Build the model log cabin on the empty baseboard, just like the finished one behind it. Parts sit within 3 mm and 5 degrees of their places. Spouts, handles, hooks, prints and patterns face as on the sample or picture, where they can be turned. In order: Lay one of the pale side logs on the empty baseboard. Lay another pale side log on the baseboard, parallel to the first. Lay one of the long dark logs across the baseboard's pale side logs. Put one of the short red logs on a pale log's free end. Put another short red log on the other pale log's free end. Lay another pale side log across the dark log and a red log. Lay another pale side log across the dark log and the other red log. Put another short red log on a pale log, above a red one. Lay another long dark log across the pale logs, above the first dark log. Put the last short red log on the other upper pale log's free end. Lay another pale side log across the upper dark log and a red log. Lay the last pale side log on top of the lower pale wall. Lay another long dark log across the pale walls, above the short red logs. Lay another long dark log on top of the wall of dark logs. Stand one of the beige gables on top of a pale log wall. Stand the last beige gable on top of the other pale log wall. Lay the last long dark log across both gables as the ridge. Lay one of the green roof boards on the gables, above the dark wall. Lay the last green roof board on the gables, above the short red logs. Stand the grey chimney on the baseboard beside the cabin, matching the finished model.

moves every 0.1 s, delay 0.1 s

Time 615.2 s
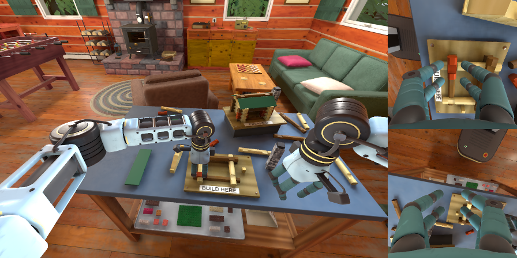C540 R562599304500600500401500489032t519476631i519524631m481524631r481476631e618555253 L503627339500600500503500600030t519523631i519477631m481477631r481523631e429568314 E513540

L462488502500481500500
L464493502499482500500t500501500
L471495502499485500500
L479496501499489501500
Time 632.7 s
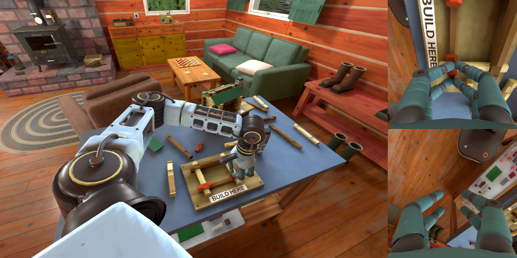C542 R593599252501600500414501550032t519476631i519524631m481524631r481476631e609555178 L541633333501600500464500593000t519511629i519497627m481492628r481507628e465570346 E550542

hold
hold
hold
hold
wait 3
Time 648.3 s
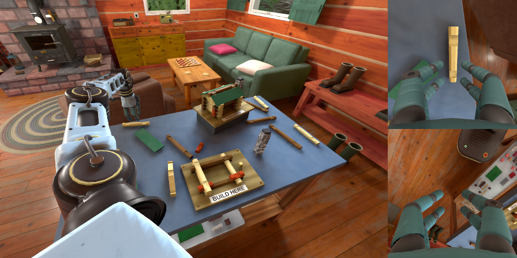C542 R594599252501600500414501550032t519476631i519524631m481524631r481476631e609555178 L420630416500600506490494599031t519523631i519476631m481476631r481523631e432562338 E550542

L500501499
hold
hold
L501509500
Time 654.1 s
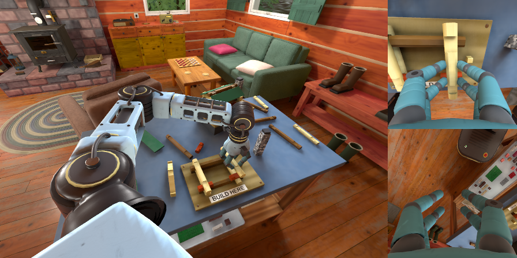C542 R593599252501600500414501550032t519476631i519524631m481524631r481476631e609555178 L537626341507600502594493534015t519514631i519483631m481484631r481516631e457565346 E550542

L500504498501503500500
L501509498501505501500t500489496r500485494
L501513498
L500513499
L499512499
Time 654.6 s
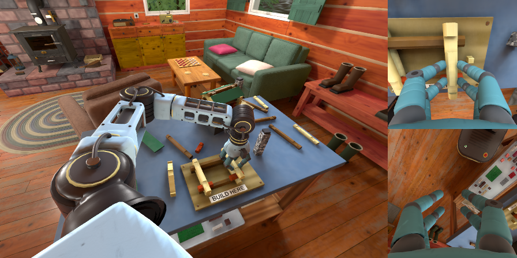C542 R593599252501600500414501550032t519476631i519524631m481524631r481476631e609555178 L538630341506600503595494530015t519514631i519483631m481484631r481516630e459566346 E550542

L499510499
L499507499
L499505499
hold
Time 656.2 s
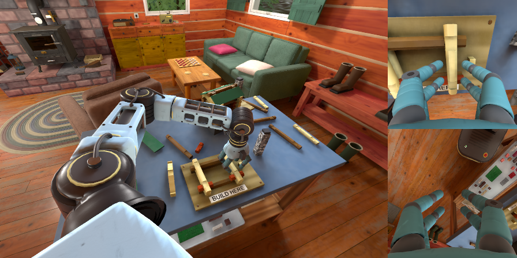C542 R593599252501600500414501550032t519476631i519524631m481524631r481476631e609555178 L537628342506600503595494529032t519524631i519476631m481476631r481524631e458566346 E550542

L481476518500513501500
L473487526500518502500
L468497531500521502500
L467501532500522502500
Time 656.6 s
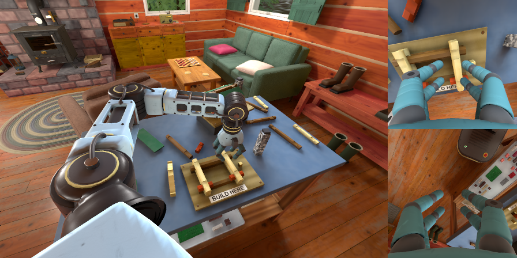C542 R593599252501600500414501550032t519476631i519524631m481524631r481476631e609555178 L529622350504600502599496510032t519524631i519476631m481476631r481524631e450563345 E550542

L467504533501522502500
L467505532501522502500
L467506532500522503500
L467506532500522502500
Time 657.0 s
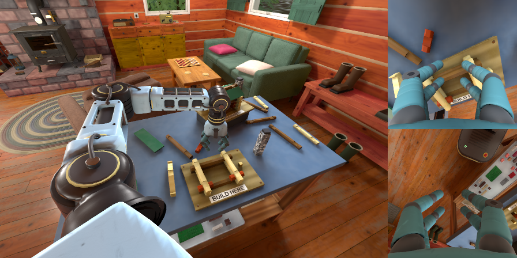C542 R593599252501600500414501550032t519476631i519524631m481524631r481476631e609555178 L517624362502600501598498482032t519524631i519476631m481476631r481524631e442562343 E550542

L469508530500520502500
L473510527500518502500
L480514519501513501500
L488516511501508501500
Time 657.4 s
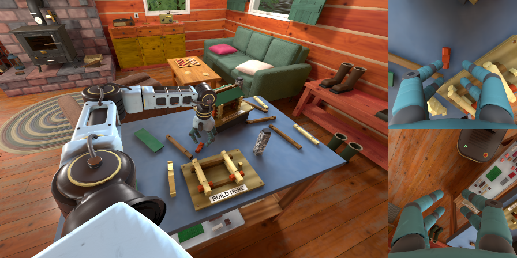C542 R593599252501600500414501550032t519476631i519524631m481524631r481476631e609555178 L507627372501600500592499461032t519524631i519476631m481476631r481524631e438562341 E550542

L494512504501504501500
L498506501
hold
hold
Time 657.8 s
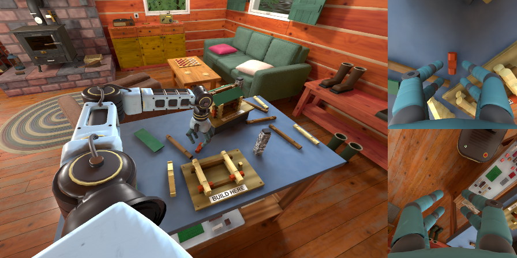C542 R593599252501600500414501550032t519476631i519524631m481524631r481476631e609555178 L506631373500600500590501457032t519524631i519476631m481476631r481524631e437563341 E550542

hold
hold
hold
L500499498
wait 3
L500508499
L499518499
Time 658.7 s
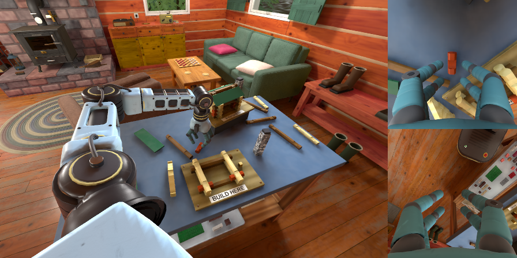C542 R593599252501600500414501550032t519476631i519524631m481524631r481476631e609555178 L506631373500600500591501457032t519524631i519476631m481476631r481524631e438563341 E550542

L499523499500501499500
L499522499e504501502
L499517499
L500512499500500500500
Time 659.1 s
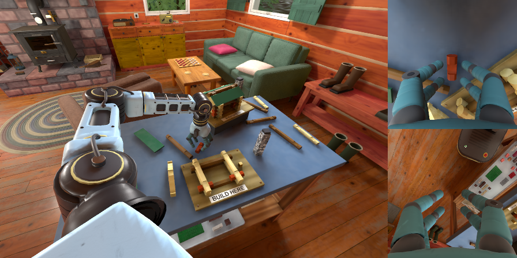C542 R593599252501600500414501550032t519476631i519524631m481524631r481476631e609555178 L506639373500600500590500457032t519524631i519476631m481476631r481524631e439563341 E550542

L500506499
hold
hold
hold
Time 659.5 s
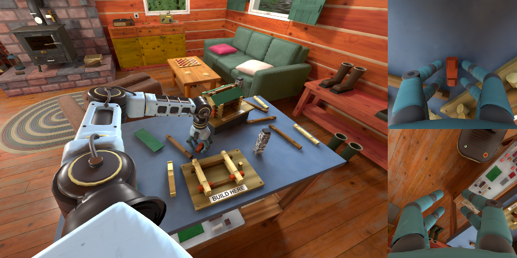C542 R593599252501600500414501550032t519476631i519524631m481524631r481476631e609555178 L506641373500600500590500457032t519524631i519476631m481476631r481524631e439564342 E550542

L500500499t500494500i500505500m500504500r500496500
hold
Lt500494500i500505500m500504500r500496500
Lt500494500i500505500m500504500r500496500
Lt500494500i500505500m500504500r500496500
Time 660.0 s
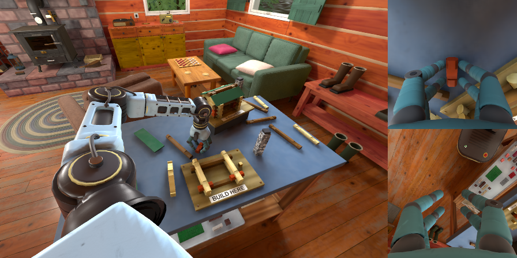C542 R593599252501600500414501550032t519476631i519524631m481524631r481476631e609555178 L506642373500600500590500457020t519517631i519481631m481480631r481519631e439564342 E550542

Lt500499500i500501500m500504501r500496501
Lm500504500r500496500
L499497499t500496499i500503499m500501500r500499500
L499491499t500492497i500510497m500507497r500493497
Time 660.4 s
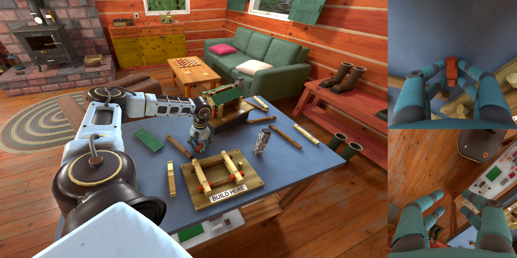C542 R593599252501600500414501550032t519476631i519524631m481524631r481476631e609555178 L506641373500600500590500457019t519516632i519481632m481482632r481517632e439564342 E550542

L500483499t500488496i500516495m500513495r500487495
L500472496500501500500t500487495i500520492m500517493r500484493
L500465491500503500500
L501465478500509500500
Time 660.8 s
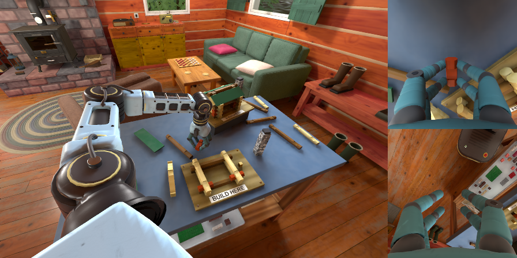C542 R593599252501600500414501550032t519476631i519524631m481524631r481476631e609555178 L506633372500600500590500456016t519514631i519482631m481483631r481515630e437562341 E550542

L503471465500515500500r500486494
L504478456500519500500
L504484452500520500500
L503487451499520501500
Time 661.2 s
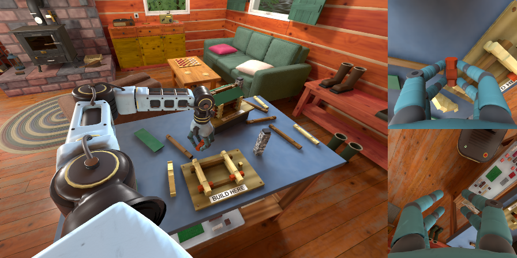C542 R593599252501600500414501550032t519476631i519524631m481524631r481476631e609555178 L507624359501600501579500438016t519514631i519482631m481483631r481515630e433560339 E550542

L503489451499520501500
L503490451499521500500
L504491451499521500500
L504492451499521500500
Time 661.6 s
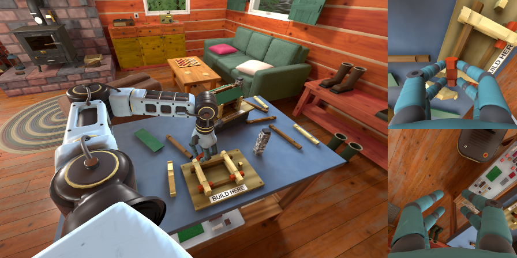C542 R593599252501600500414501550032t519476631i519524631m481524631r481476631e609555178 L508620341500600501560500420016t519514631i519482631m481483631r481515630e432560338 E550542

L504493451499521500500
L503497454499519500500
L503501459499517500500
L502509471499512500500
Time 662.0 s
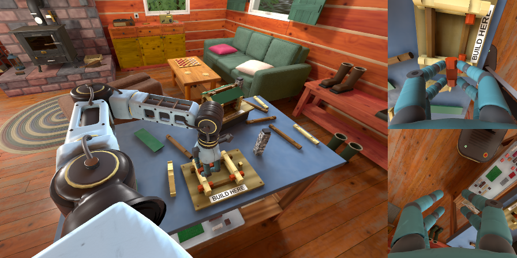C542 R593599252501600500414501550032t519476631i519524631m481524631r481476631e609555178 L510619325500600501540500408016t519514631i519482631m481483631r481515630e435560340 E550542

L501515484499507500500
L500513493
hold
L499501499500500500500
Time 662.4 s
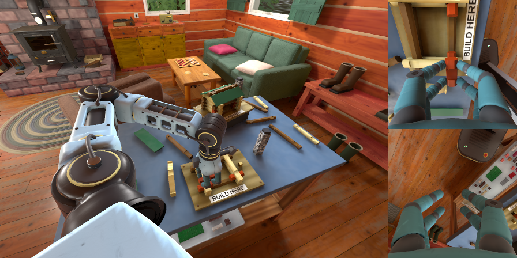C542 R593599252501600500414501550032t519476631i519524631m481524631r481476631e609555178 L510623321500600500534500406016t519514631i519482631m481483631r481515630e436562341 E550542

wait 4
L500500500
hold
hold
hold
L498505499501502500500
L497510499501503500500
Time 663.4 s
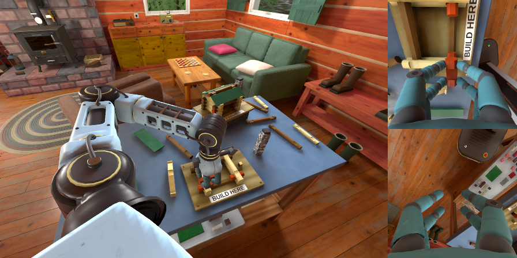C542 R593599252501600500414501550032t519476631i519524631m481524631r481476631e609555178 L510624322500600500534500406016t519514631i519482631m481483631r481515630e436562341 E550542

L497514499501503500500
L498514499t500489496m500516493
L499512499
L500510499
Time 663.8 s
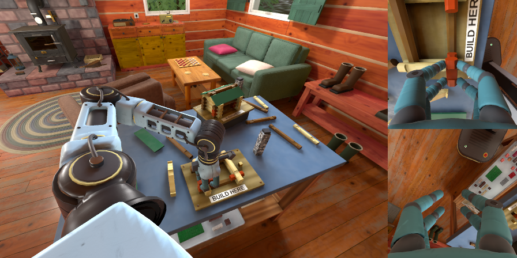C542 R593599252501600500414501550032t519476631i519524631m481524631r481476631e609555178 L509629321500600501531501405016t519514631i519482631m481484631r481515630e436563341 E550542

L500507499
L500505500
hold
hold
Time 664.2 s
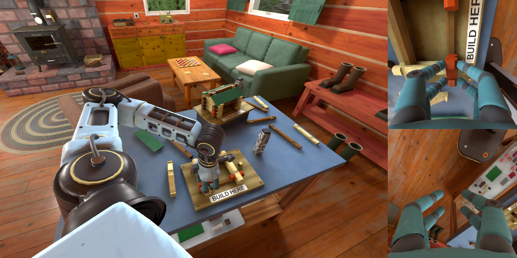C542 R593599252501600500414501550032t519476631i519524631m481524631r481476631e609555178 L510631322500600501531501405016t519514631i519482631m481484631r481515630e437563341 E550542

L499500499
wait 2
L500501499t500494498i500509497m500508497r500493497
Lt499500500i500501500m500501500r500501500
Lt500502500i500498500m500498500r500502500
Lt500504500i500496500m500496500r500504500
L499500499t500509500i500493500m500493500r500507500
L499496499t500509499i500493499m500492500r500507500
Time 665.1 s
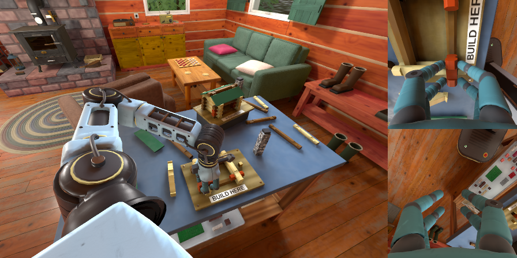C542 R593599252501600500414501550032t519476631i519524631m481524631r481476631e609555178 L510631322500600501531501405022t519518631i519479632m481480631r481519631e437564341 E550542

L499488499t500505499i500498499m500497500r500504500
L501479500t500501500
L505469503i500502500
L512462507e512491505
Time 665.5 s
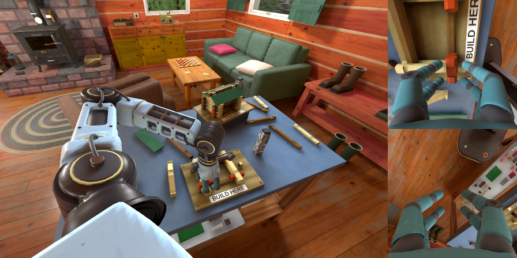C542 R593599252501600500414501550032t519476631i519524631m481524631r481476631e609555178 L510626322500600501531501405033t518524631i519475631m481476631r481524631e436562341 E550542

L523464513e523492509
L531469517e530492512
L530477517499500500500e528495510
L523483514e523498506
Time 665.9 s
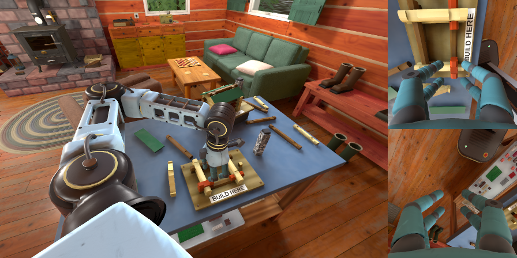C542 R593599252501600500414501550032t519476631i519524631m481524631r481476631e609555178 L518614327500600501531501405031t518524631i519476631m481476631r481524631e445559344 E550542

L513490508
hold
hold
hold
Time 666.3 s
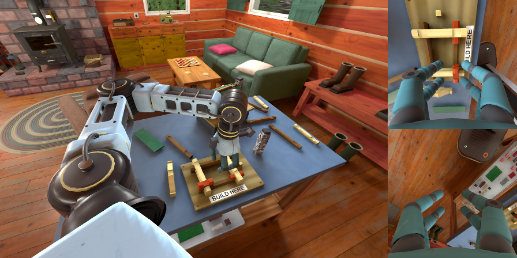C542 R593599252501600500414501550032t519476631i519524631m481524631r481476631e609555178 L523611330500600500531500405031t518524631i519477631m481476631r481524631e448559345 E550542

L500500499
hold
hold
B500499501
B501497505
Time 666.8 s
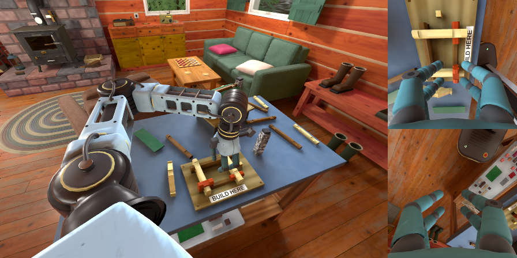C542 R593599252501600500414501550032t519476631i519524631m481524631r481476631e609555178 L523611330500600500531500405031t518524631i519477631m481476631r481524631e448559345 E550542

B502493511
B503489517
B504486523
B505482529
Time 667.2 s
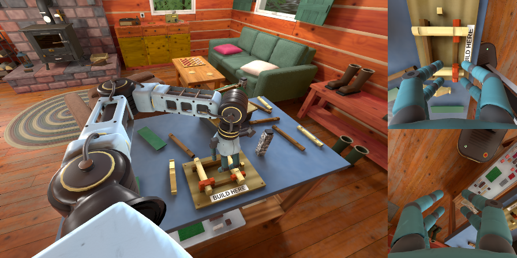C542 R593599252501600500414501550032t519476631i519524631m481524631r481476631e609555178 L523611330500600500531500405031t518524631i519477631m481476631r481524631e448559345 E550542

B506479534
B507476539
B508473544
B509469549
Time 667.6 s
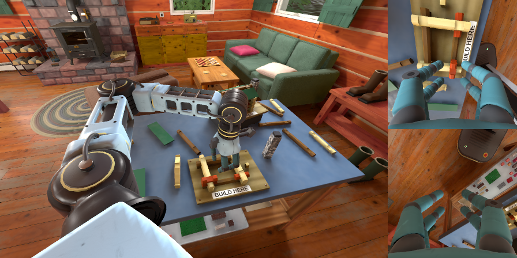C542 R593599252501600500414501550032t519476631i519524631m481524631r481476631e609555178 L523611330500600500531500405031t518524631i519477631m481476631r481524631e448559345 E550542

B510466554
B511464559
B513462563
B514459566
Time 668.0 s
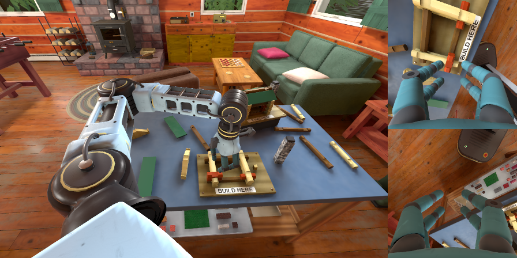C542 R594599252501600500414501550032t519476631i519524631m481524631r481476631e609555178 L523611330500600500531500405031t518524631i519477631m481476631r481524631e448559345 E550542

B514457570
B514455573
B515453576
B516452578
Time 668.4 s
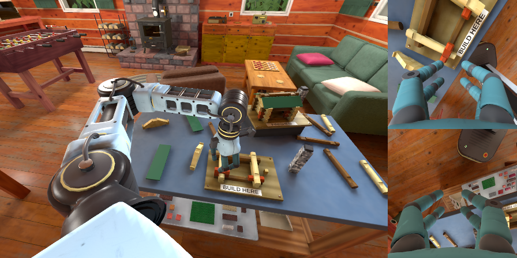C542 R594599252501600500414501550032t519476631i519524631m481524631r481476631e609555178 L523611330500600500531500405031t518524631i519477631m481476631r481524631e448559345 E550542

B517451581
B517449583
B517448584
B518448584
